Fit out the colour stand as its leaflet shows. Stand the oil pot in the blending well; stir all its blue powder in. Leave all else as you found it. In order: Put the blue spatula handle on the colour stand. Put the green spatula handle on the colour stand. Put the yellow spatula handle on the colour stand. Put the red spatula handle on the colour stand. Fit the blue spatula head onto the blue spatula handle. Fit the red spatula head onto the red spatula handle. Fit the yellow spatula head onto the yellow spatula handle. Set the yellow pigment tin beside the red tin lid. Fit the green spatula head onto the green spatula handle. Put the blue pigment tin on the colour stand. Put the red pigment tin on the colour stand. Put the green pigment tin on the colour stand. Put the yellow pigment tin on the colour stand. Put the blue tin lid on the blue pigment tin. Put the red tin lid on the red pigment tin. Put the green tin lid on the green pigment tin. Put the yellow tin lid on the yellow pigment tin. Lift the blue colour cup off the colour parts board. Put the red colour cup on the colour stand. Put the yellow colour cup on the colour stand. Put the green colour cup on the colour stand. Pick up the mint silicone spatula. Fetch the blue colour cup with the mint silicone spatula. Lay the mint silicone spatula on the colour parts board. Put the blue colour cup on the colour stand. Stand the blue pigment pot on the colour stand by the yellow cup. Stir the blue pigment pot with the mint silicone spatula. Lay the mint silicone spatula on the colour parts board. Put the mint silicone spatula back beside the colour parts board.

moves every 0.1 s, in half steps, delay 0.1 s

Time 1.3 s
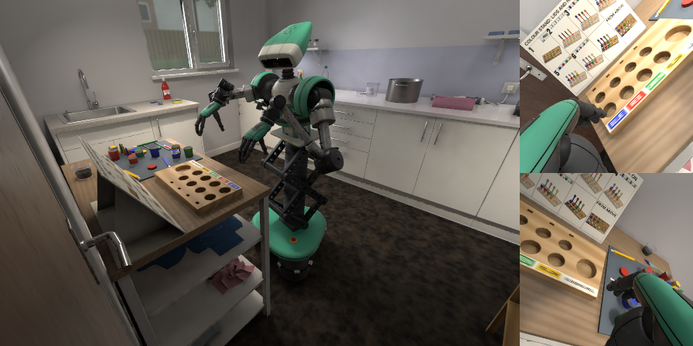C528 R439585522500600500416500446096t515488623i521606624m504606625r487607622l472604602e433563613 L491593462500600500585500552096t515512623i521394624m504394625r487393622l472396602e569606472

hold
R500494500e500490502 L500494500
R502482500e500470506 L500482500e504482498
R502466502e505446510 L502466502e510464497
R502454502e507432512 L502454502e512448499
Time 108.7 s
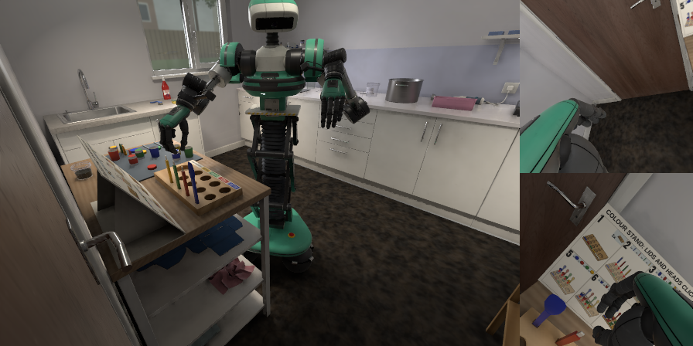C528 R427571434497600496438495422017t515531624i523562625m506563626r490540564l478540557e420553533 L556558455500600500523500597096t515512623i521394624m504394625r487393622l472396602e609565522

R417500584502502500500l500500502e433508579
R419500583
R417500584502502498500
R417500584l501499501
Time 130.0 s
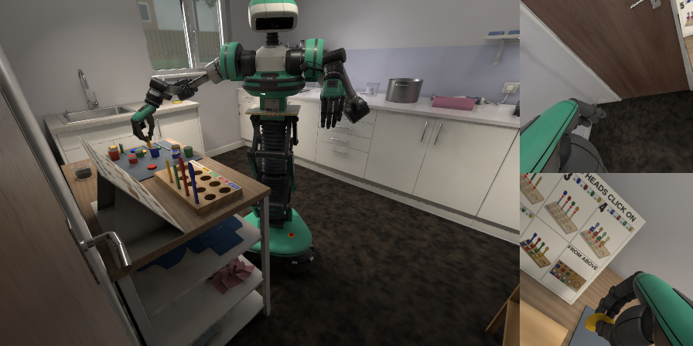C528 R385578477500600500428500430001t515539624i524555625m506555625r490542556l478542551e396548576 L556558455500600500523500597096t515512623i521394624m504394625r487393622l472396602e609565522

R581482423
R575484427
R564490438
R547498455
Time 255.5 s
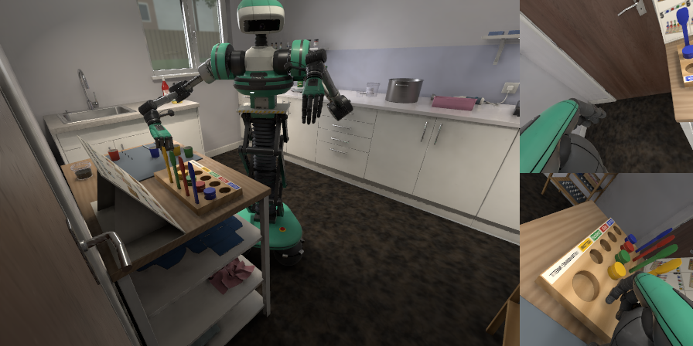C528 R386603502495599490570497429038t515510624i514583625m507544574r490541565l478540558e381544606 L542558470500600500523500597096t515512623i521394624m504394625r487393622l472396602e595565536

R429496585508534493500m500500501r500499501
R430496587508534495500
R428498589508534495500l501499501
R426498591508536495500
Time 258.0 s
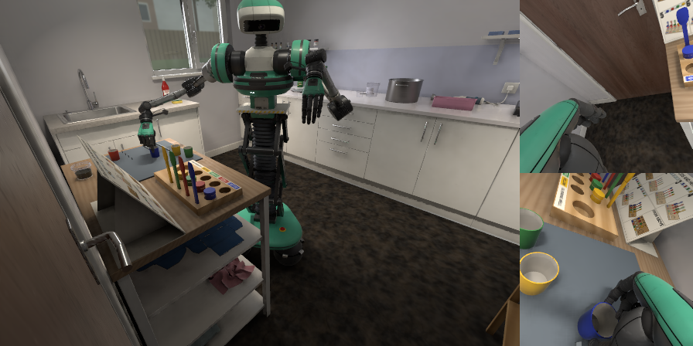C528 R354613542500600500525500403026t515518624i515575625m507544574r490540566l479539559e392548630 L542558470500600500523500597096t515512623i521394624m504394625r487393622l472396602e595565536

Rt500504499i500494499m500500499l500500499
Rt501512497i502486497m500500497r500500497l500500497
Rt501518496i502480495
Rm500500497r500500497l501500497
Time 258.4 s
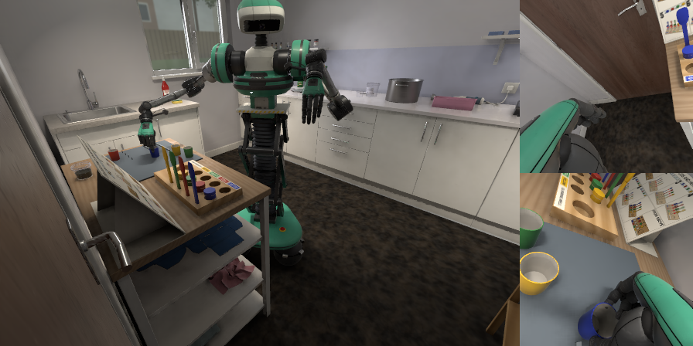C528 R354613542500600500525500403025t515519624i515574625m507544573r490540564l479539558e392548630 L542558470500600500523500597096t515512623i521394624m504394625r487393622l472396602e595565536

Rt501520496i502479495m500500497r500500497l501501498
Rm500500497r500500497l501501498
Rm500500497r500500497l500500498
R504488498500502500500m500500497r500500497l500500498
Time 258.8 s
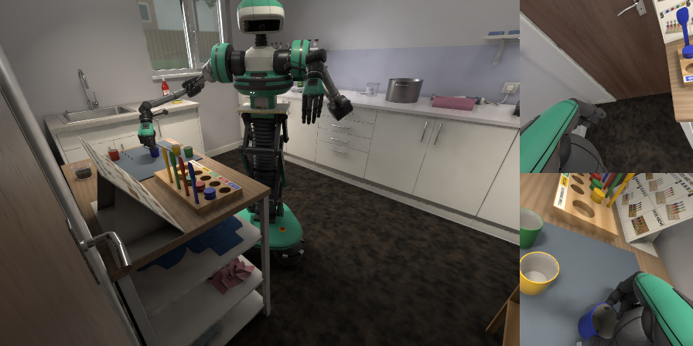C528 R354613542500600500525500403024t515519624i514573625m507544569r490540561l479540555e392548630 L542558470500600500523500597096t515512623i521394624m504394625r487393622l472396602e595565536

R510470493
R525458480500504500500i503481496m500500497r500501498l500501498
R550454463500506500500
R571460445500508500500m500500497r500501498l500501498
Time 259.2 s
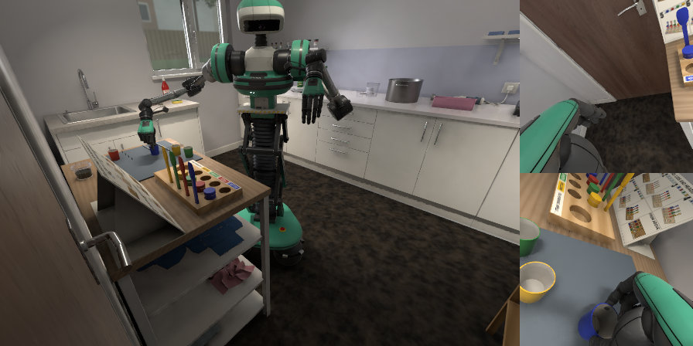C528 R357607539500600500522500403024t515519624i514573625m507544566r490540558l479540553e392546631 L542558470500600500523500597096t515512623i521394624m504394625r487393622l472396602e595565536

R584466436500508500500e486482493
R590476432500508500500
R590482430500508500500i503480495m500501499r499502499l500501499
R589486428500510500500
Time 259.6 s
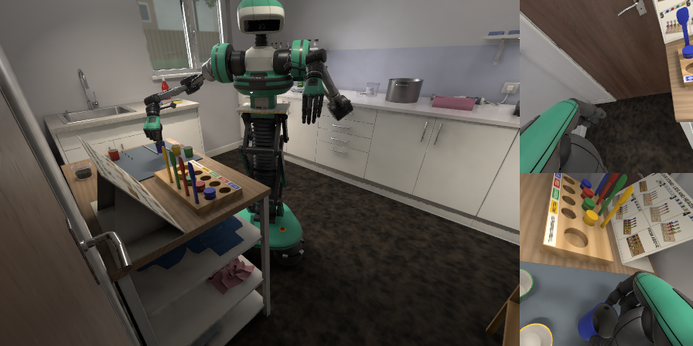C528 R374601526500600500517500401024t515519624i515573625m507544563r491541557l478541551e388543628 L542558470500600500523500597096t515512623i521394624m504394625r487393622l472396602e595565536

R592488430500510500500
R590490430498510500500
R586492432498508500500
R580492437498508500500e469478428
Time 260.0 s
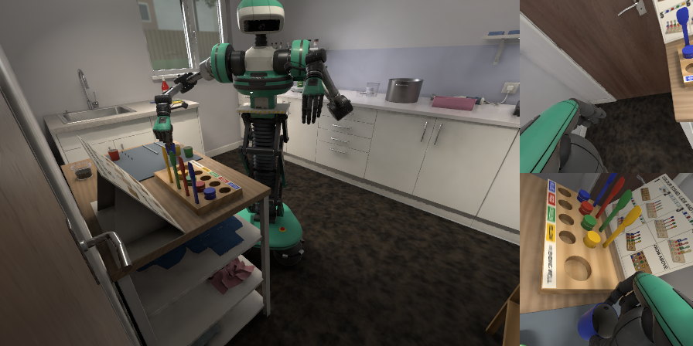C528 R392599512500600500511500401025t515519624i515573625m507545563r490542556l478542550e380538616 L542558470500600500523500597096t515512623i521394624m504394625r487393622l472396602e595565536

R572494443500510500500e494528436
R570496443500510498500e518576441
R578498437498508498500
R586498432498508500500
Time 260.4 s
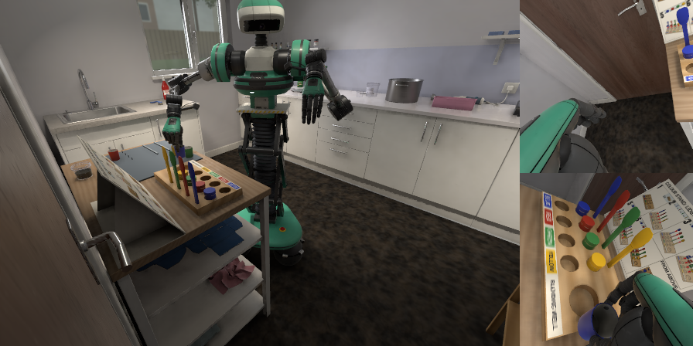C528 R408598500500600501505501400025t515519624i515573625m507545563r490542556l478542550e382548603 L542558470500600500523500597096t515512623i521394624m504394625r487393622l472396602e595565536

R591498428498508500500
R591498426500510500500
R591498426500510500500
R589498426498508500500
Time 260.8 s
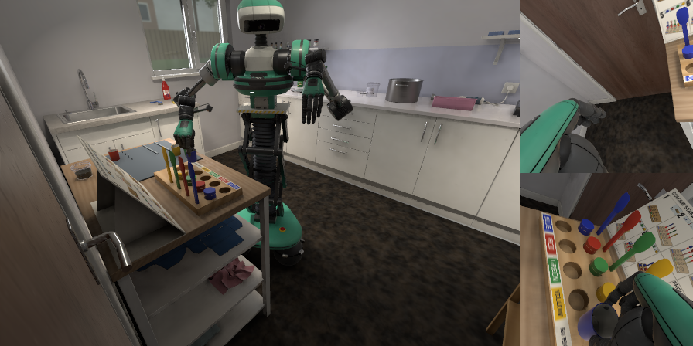C528 R426598485500600501499501400025t515519624i515573625m507545563r490542556l478542550e394564584 L542558470500600500523500597096t515512623i521394624m504394625r487393622l472396602e595565536

R587500424498508500500
R585502424498508500500
R585502422498510500500
R583504420498510500500
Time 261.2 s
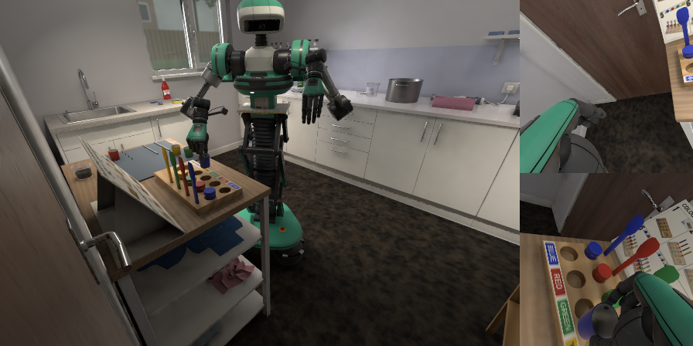C528 R442598472500600500494500400025t515519624i515573625m507545563r490542556l478542550e405569570 L542558470500600500523500597096t515512623i521394624m504394625r487393622l472396602e595565536

R581506417500510500500
R577508415500508500500
R564512412498508500500
R550516413498508500500
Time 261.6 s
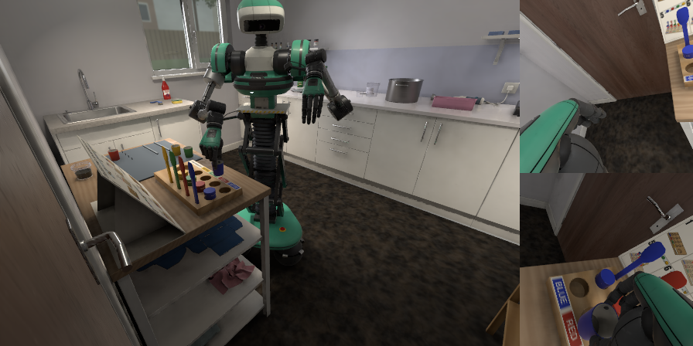C528 R461599453500600501487501401025t515519624i515573625m507545563r490542556l478542550e425567549 L542558470500600500523500597096t515512623i521394624m504394625r487393622l472396602e595565536

R525518430498508500500
R505518452
R490516471
R489510485
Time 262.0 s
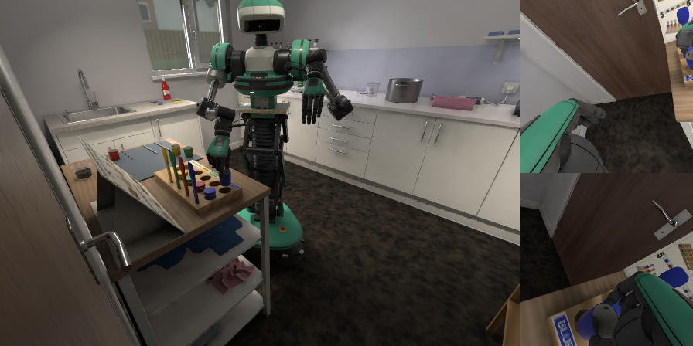C528 R466602440500600501483501401025t515519624i515573625m507545563r490542556l478542550e434562541 L542558470500600500523500597096t515512623i521394624m504394625r487393622l472396602e595565536

R493504492
R498502496
R500502498498502500500
hold
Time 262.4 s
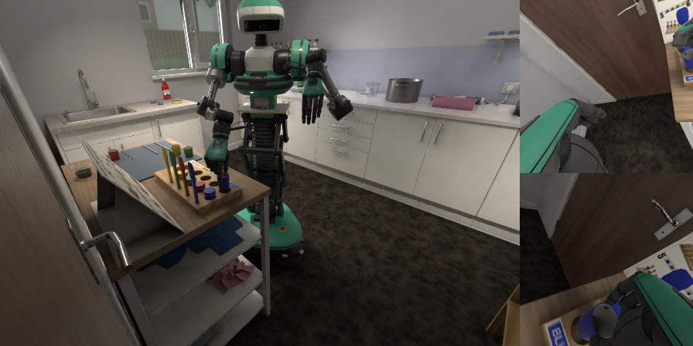C528 R465603439500600500483500401025t515519624i515573625m507545563r490542556l478542550e434562541 L542558470500600500523500597096t515512623i521394624m504394625r487393622l472396602e595565536

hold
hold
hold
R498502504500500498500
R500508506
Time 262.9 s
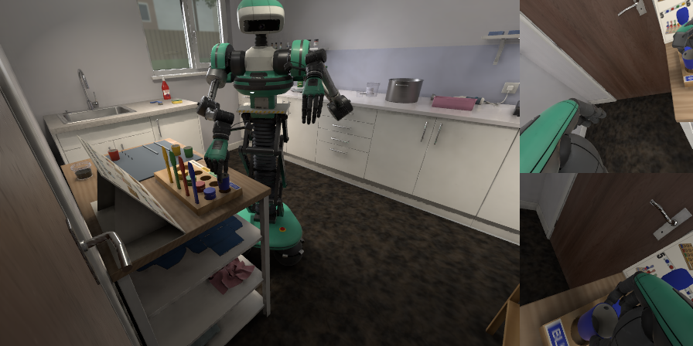C528 R465603439500600500482500402025t515519624i515573625m507545563r490542556l478542550e434562541 L542558470500600500523500597096t515512623i521394624m504394625r487393622l472396602e595565536

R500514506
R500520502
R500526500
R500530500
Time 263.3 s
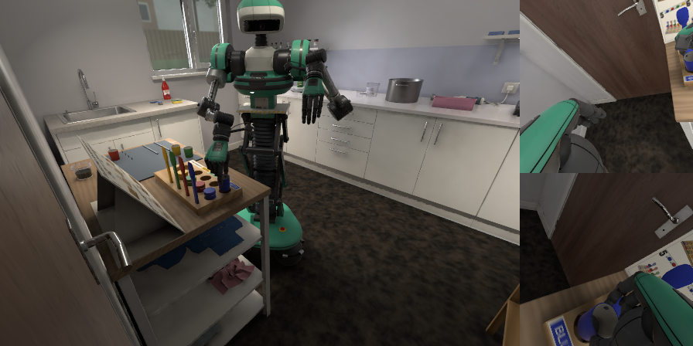C528 R465606439501600500482500402025t515519624i515573625m507545563r490542556l478542550e434563542 L542558470500600500523500597096t515512623i521394624m504394625r487393622l472396602e595565536

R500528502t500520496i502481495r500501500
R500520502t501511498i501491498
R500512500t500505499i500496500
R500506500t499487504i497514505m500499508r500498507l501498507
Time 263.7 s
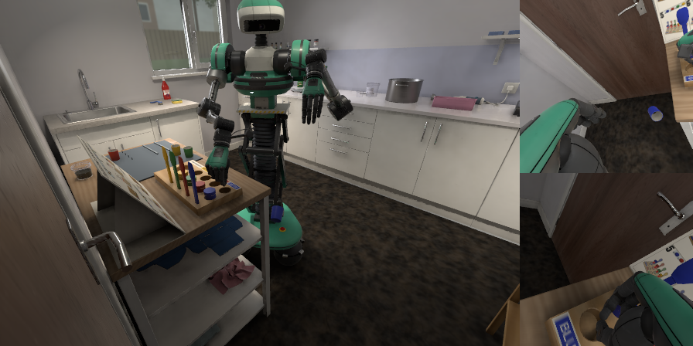C528 R465612439501600500482500402000t516540621i518552621m507545563r490543556l478542550e435564543 L542558470500600500523500597096t515512623i521394624m504394625r487393622l472396602e595565536

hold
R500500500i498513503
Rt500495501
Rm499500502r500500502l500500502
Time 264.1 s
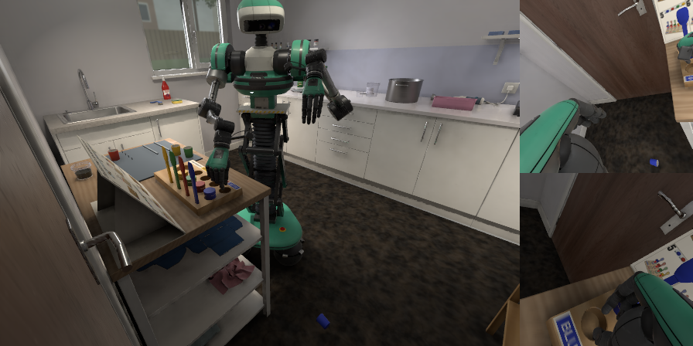C528 R465612439501600500482500402013t515527624i515566625m507544571r490541563l479540557e435564543 L542558470500600500523500597096t515512623i521394624m504394625r487393622l472396602e595565536

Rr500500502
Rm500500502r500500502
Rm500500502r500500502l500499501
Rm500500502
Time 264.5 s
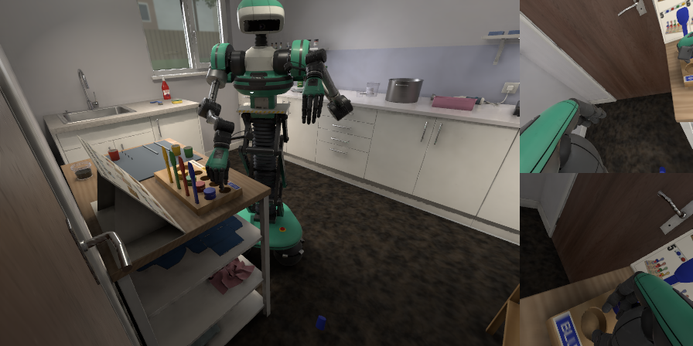C528 R465612439501600500482500402014t515526624i515567625m506544572r490541565l479540559e435564543 L542558470500600500523500597096t515512623i521394624m504394625r487393622l472396602e595565536

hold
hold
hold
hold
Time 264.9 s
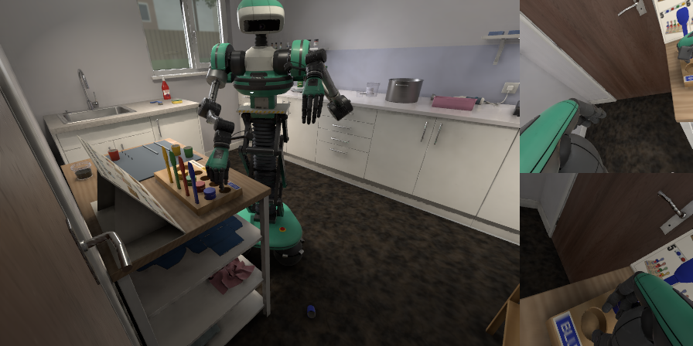C528 R465612439501600500482500402014t515526624i515567625m506543574r490541566l478539560e435564543 L542558470500600500523500597096t515512623i521394624m504394625r487393622l472396602e595565536

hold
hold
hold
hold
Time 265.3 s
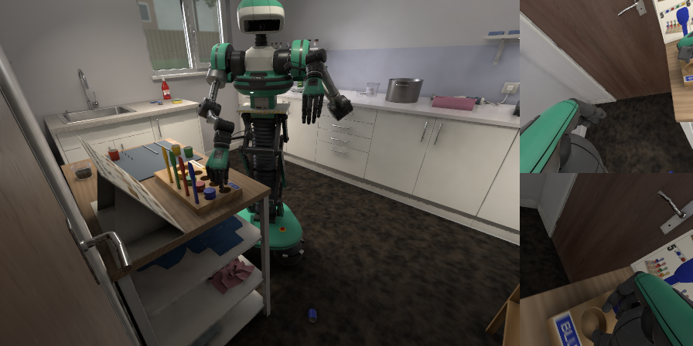C528 R465612439501600500482500402014t515526624i515567625m506543574r490541566l478539560e435564543 L542558470500600500523500597096t515512623i521394624m504394625r487393622l472396602e595565536

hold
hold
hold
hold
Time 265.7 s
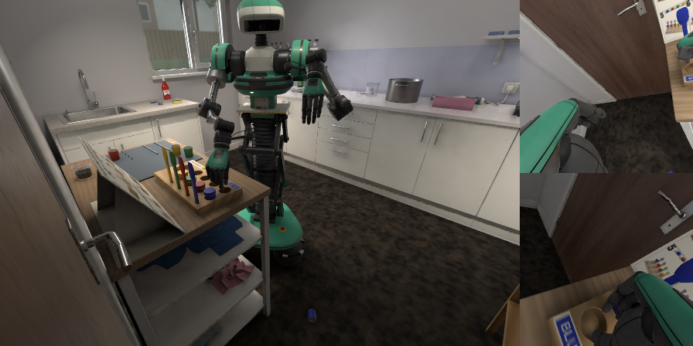C528 R465612439501600500482500402014t515526624i515567625m506543574r490541566l478539560e435564543 L542558470500600500523500597096t515512623i521394624m504394625r487393622l472396602e595565536

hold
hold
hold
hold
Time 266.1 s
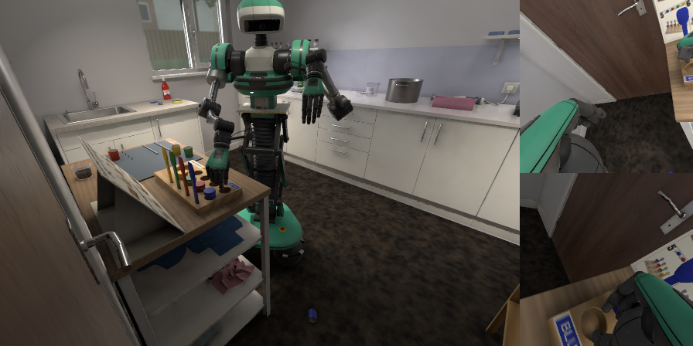C528 R465612439501600500482500402014t515526624i515567625m506543574r490541566l478539560e435564543 L542558470500600500523500597096t515512623i521394624m504394625r487393622l472396602e595565536

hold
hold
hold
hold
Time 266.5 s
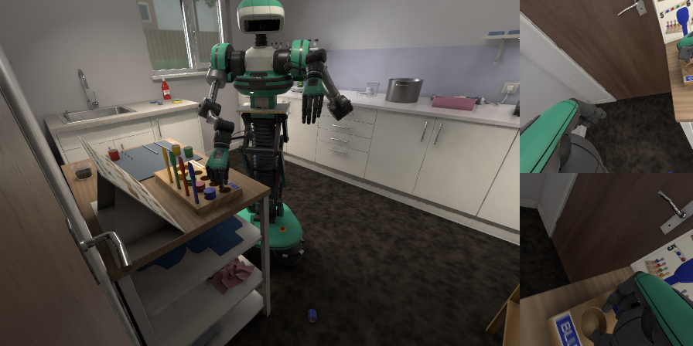C528 R465612439501600500482500402014t515526624i515567625m506543574r490541566l478539560e435564543 L542558470500600500523500597096t515512623i521394624m504394625r487393622l472396602e595565536

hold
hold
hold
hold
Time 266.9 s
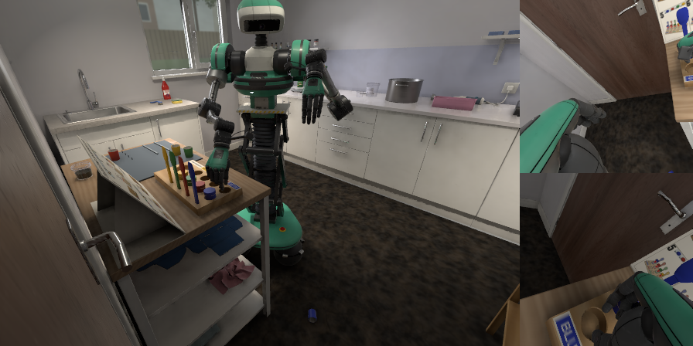C528 R465612439501600500482500402014t515526624i515567625m506543574r490541566l478539560e435564543 L542558470500600500523500597096t515512623i521394624m504394625r487393622l472396602e595565536

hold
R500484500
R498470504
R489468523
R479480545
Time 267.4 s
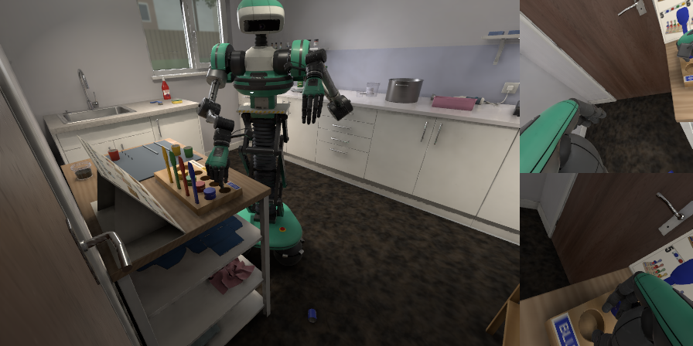C528 R465608440501600499482499402014t515526624i515567625m506543574r490541566l478539560e433564544 L542558470500600500523500597096t515512623i521394624m504394625r487393622l472396602e595565536

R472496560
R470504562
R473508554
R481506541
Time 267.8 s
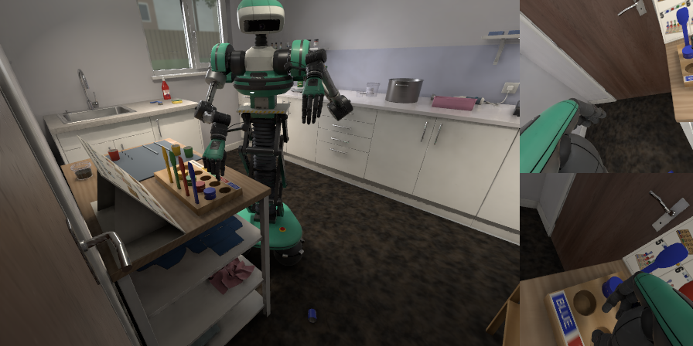C528 R459607451501600499482499402014t515526624i515567625m506543574r490541566l478539560e425570553 L542558470500600500523500597096t515512623i521394624m504394625r487393622l472396602e595565536

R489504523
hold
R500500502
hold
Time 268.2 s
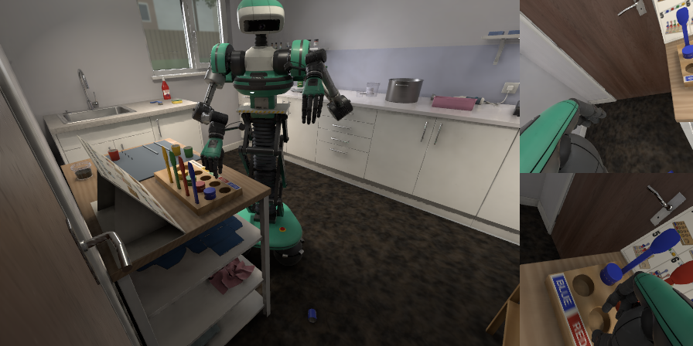C528 R457608455501600499482500402014t515526624i515567625m506543574r490541566l478539560e423571556 L542558470500600500523500597096t515512623i521394624m504394625r487393622l472396602e595565536

hold
Rt500499500i500502501m500500501
Rt500491502i500511502m499501511
Rt500477502i502521502m499510532
Rt500471500i505530499m499538547
Rt500471497i506523498m500560539
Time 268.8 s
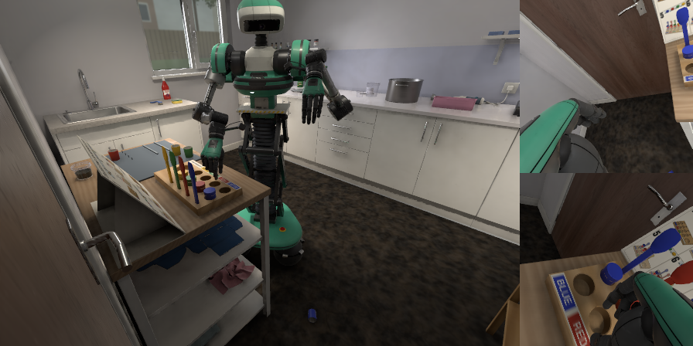C528 R457608455501600500482500402037t515512627i516583628m505546595r490541566l478539560e423571556 L542558470500600500523500597096t515512623i521394624m504394625r487393622l472396602e595565536

Rt500481497i504515498m501553520
Rt500489498i504507499
Ri503505499m501510499
hold
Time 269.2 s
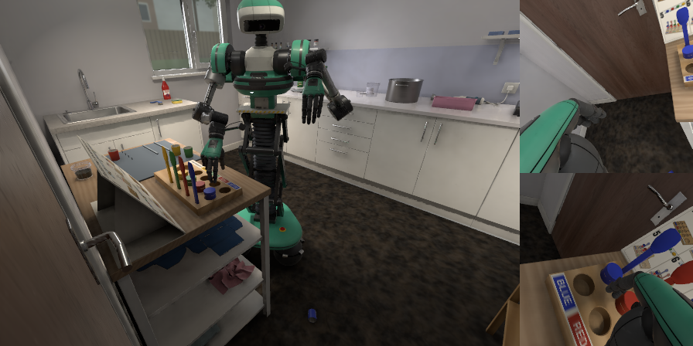C528 R457608455501600500482500402096t515488623i522604625m506604626r490541566l478539560e423571556 L542558470500600500523500597096t515512623i521394624m504394625r487393622l472396602e595565536

R501494508t500507502i501494501m500494500
R502484526500502500500t500511501i500488501m500488500
R489478545500504500500t500514501i500488500m500488500
R464474561500506500500t500511500i500490499m500488500
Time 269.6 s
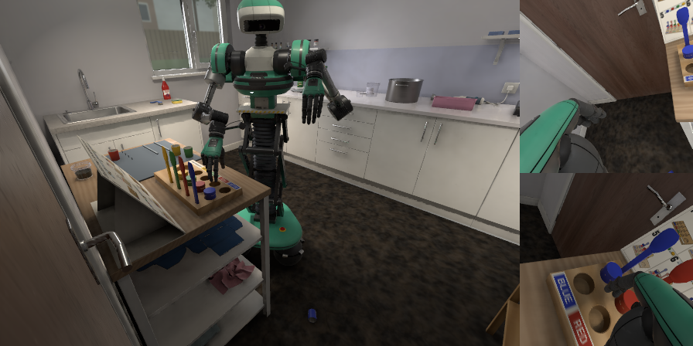C528 R457606458501600499481499402085t515496625i524595626m506597625r490541566l478539560e421572559 L542558470500600500523500597096t515512623i521394624m504394625r487393622l472396602e595565536

R436476566500506500500t500510500i500490500m500488500
R418478566502506500500t500503500i500498500m500497500e434494562
R408480562502506500500t500510500i500495500m500495499r500500498l501500499
R402482559502508500500t500503500m500497500r500499500l501500500
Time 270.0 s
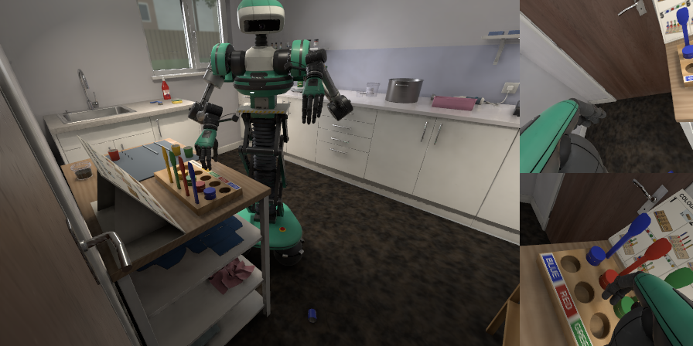C528 R444602471501600499477499403066t515506625i524587625m506587625r490541566l478539560e409572571 L542558470500600500523500597096t515512623i521394624m504394625r487393622l472396602e595565536

R400486557502508500500t500503500
R399486555502508500500t500505500i500496500m500496500r500499500
R399486553500508500500t500500499i500499500m501500500r500500501
R397488551500508502500t500499500m500501500
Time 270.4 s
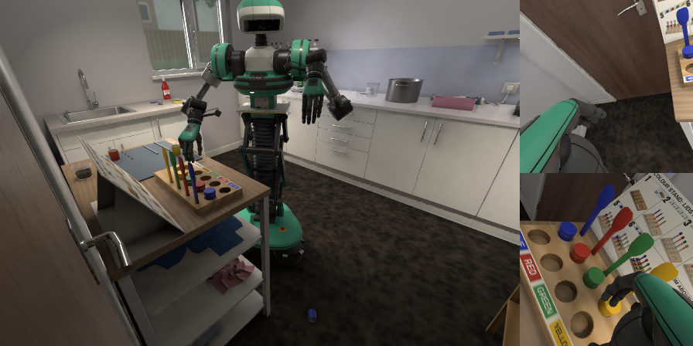C528 R424599482501600499472500404055t515512625i524582625m506582625r490540566l479539559e397567586 L542558470500600500523500597096t515512623i521394624m504394625r487393622l472396602e595565536

R397490551502506502500t500498500i500501500r500501500
R397490549502506500500t500499500
R397490547500508500500
R397490547500508500500
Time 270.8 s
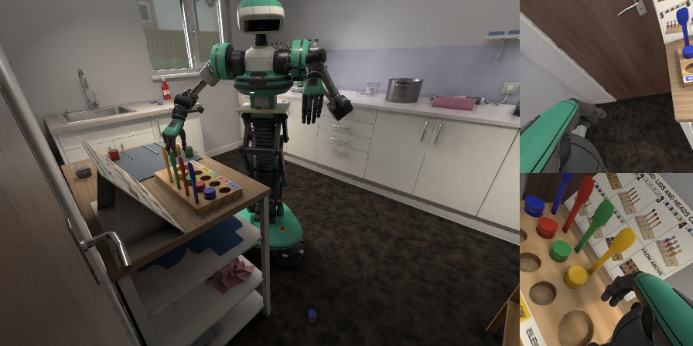C528 R403597492501600499467500406058t515510624i524583625m506584625r490540566l479539560e388558599 L542558470500600500523500597096t515512623i521394624m504394625r487393622l472396602e595565536

R397490547500508500500
R397490545502508500500
R397492545502508500500
R397492545500506500500
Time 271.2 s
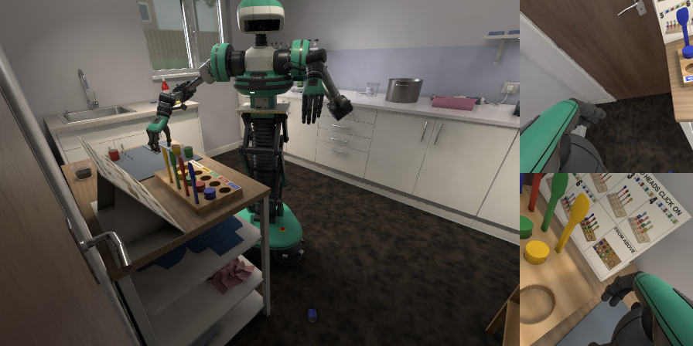C528 R382595501501600500462500408058t515510624i524583625m506584625r490540566l479539560e384549610 L542558470500600500523500597096t515512623i521394624m504394625r487393622l472396602e595565536

R397494545500506502500
R397494545500508502500
R397494545502508500500
R397496547502508500500
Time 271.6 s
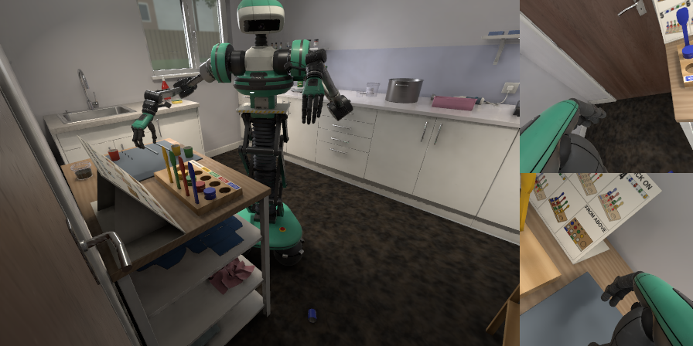C528 R360594510500600499457500410058t515510624i524583625m506584625r490540566l479539560e384546617 L542558470500600500523500597096t515512623i521394624m504394625r487393622l472396602e595565536

R395496545500508500500e499492510
R395498545500508502500e496490506
R395500545500508502500e494490498
R397502547500508502500e493490492
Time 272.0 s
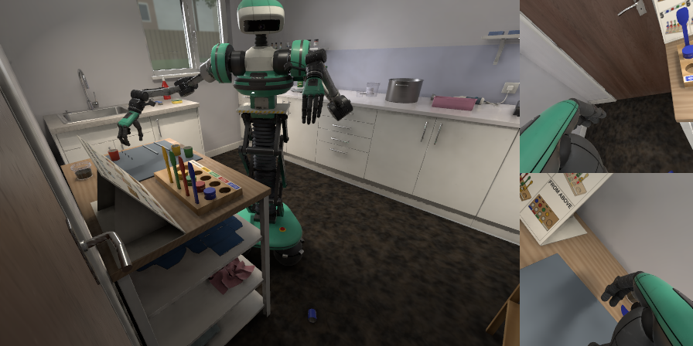C528 R339594520501600500452500412058t515510624i524583625m506584625r490540566l479539560e384545618 L542558470500600500523500597096t515512623i521394624m504394625r487393622l472396602e595565536

R397504547500508500500
R395506545500508500500
R399514543500508502500
R405520542500508502500
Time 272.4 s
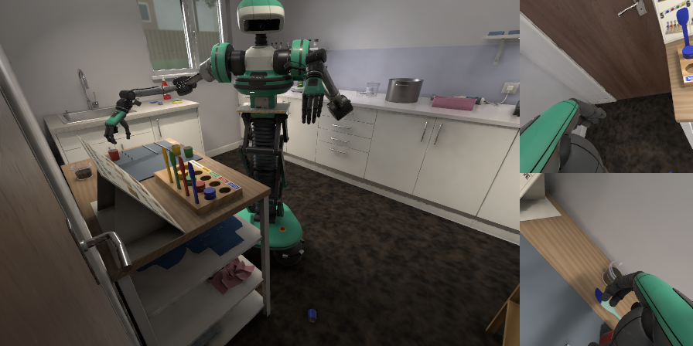C528 R318595529501600500448500415058t515510624i524583625m506584625r490540566l479539560e382542614 L542558470500600500523500597096t515512623i521394624m504394625r487393622l472396602e595565536

R424526535500506502500
R451528521500504502500
R475526512
R488518505
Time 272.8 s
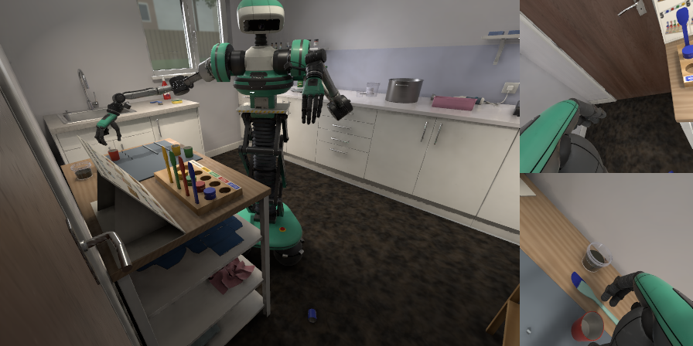C528 R304601534501600500445500417058t515510624i524583625m506584625r490540566l479539560e380542608 L542558470500600500523500597096t515512623i521394624m504394625r487393622l472396602e595565536

R494508502
R498504502
hold
hold
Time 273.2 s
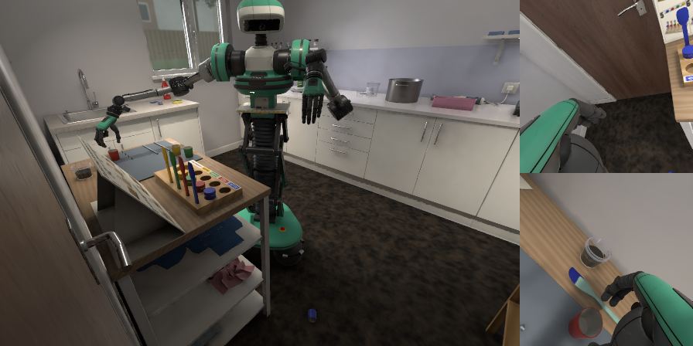C528 R303603535500600500445500417058t515510624i524583625m506584625r490540566l479539560e380543607 L542558470500600500523500597096t515512623i521394624m504394625r487393622l472396602e595565536

R500500500500502500500
hold
hold
hold
R500512494
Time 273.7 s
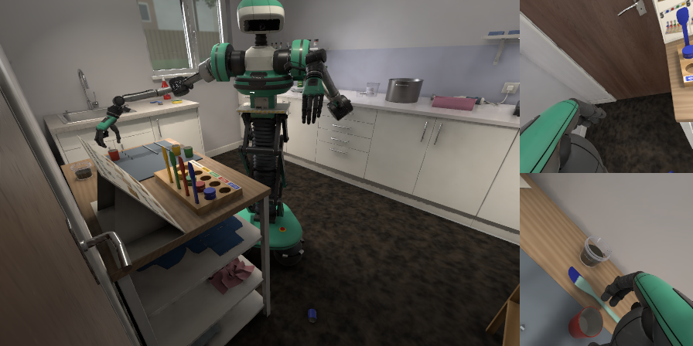C528 R303603535500600500444500417058t515510624i524583625m506584625r490540566l479539560e380543607 L542558470500600500523500597096t515512623i521394624m504394625r487393622l472396602e595565536

R499528490
R499540492
R498540498
R498534500
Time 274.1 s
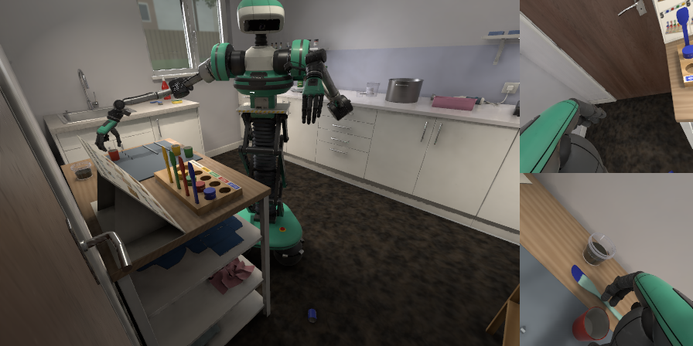C528 R303610534500600500444500417058t515510624i524583625m506584625r490540566l479539560e381546603 L542558470500600500523500597096t515512623i521394624m504394625r487393622l472396602e595565536

R500526500t500503500i500497500m500497500
R500518500t500509500i500491500m500492500
R500510502t500513500i500488500m500488500
Rt500512500i500488500m500488500
